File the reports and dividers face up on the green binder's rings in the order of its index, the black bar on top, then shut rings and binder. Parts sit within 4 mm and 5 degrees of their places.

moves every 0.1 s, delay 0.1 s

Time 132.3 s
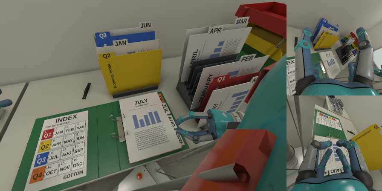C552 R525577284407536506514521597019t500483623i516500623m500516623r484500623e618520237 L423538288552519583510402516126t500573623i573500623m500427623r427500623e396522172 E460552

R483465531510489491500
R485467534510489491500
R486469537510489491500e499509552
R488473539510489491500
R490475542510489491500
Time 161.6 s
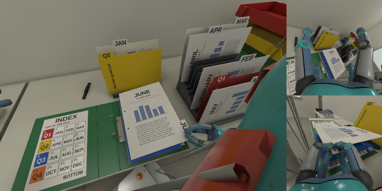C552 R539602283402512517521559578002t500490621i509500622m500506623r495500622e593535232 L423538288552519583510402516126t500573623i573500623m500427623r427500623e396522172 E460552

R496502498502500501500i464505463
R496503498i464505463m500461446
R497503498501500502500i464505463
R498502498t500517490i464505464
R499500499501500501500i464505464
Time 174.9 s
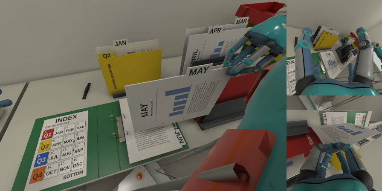C552 R557551308449584481424466555001t500493621i507500623m500508622r493500622e635504266 L423538288552519583510402516126t500573623i573500623m500427623r427500623e396522172 E460552

R477494492491508508500
R483495493489510509500
R487496493489511510500
R488498493489512510500
R488500491488513510500e490515476
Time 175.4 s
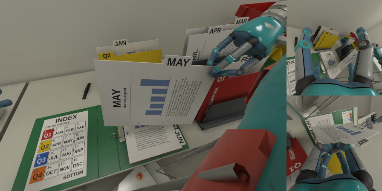C552 R543548304433570477441467574001t500493621i507500623m500508622r493500622e630512263 L423538288552519583511402516126t500573623i573500623m500427623r427500623e396522172 E460552

R487502490488513509500
R487504488489513509500t500525480i461501454r538501459
R488505488490513509500
R489506487489513508500
R488508486489513508500
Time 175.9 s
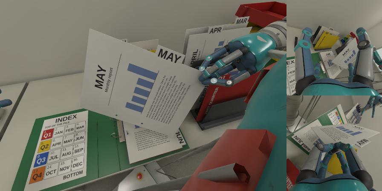C552 R536550298418554482466477591001t500493621i507500623m500508622r493500622e625518249 L423538288552519583510402516126t500573623i573500623m500427623r427500623e396522172 E460552

R489511486489514508500
R490512486489513508500
R491514485489513508500
R491516486489513508500
R493518487488512508500i461501453m501463462r538501458
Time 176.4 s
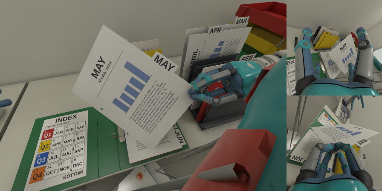C552 R530557291408539495492495600001t500493622i507500623m500508622r493500622e615520231 L423538288552519583511402516126t500573623i573500623m500427623r427500623e396522172 E460552

R495521487488511508500
R497522488488511508500
R500524489487511508500
R502526490487511509500
R504528492487510509500
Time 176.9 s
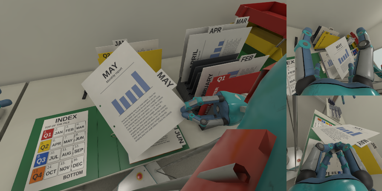C552 R528569285404526507512519597001t500493622i507500623m500508622r493500622e605522221 L423538288552519583510402516126t500573623i573500623m500427623r427500623e396522172 E460552

R505529493487510509500
R507530493487510508500
R509530493488510508500
R510532494488510509500
R510532495489509508500t500525480i461501452m501463462r538501458
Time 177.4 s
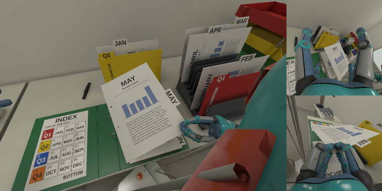C552 R531584281403516519524543587002t500493622i507500623m500508622r493500622e597526220 L423538288552519583510402516126t500573623i573500623m500427623r427500623e396522172 E460552

R508528496491507506500
R506525497494505504500
R503519498497503503500
R502512499
R501506499500500501500
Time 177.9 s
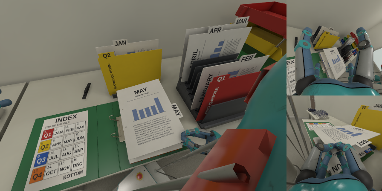C552 R535600280405510529529558576002t500493622i507500623m500508622r493500622e590533226 L423538288552519583511402516126t500573623i573500623m500427623r427500623e396522172 E460552

R500502500
hold
hold
hold
R500499499t501525481i461501451m501463462r538501458
R499500499501500500500
